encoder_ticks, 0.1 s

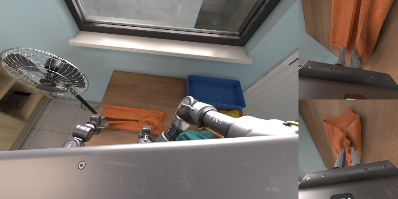R joints 44 -7 -144 92 67 -106 171, 314 -10 44, 62 -13 -77, -77 6 -63, 18. L joints -19 3 13 106 -30 -47 -81, 401 287 32, 61 -13 -79, -77 16 -62, 17. Torso joints 882. Base. Camera 115 -4 799, 48 -3 -88, -6 -100 0
2547,1969,410,3094,2811,842,3989,18,1832,2087,2194,3255,1706,1515,1129,17,882,0,0,2048

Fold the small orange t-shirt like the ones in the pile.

2564,1963,404,3137,2790,813,3982,19,1827,2086,2206,3288,1670,1458,1192,20,882,0,0,2048
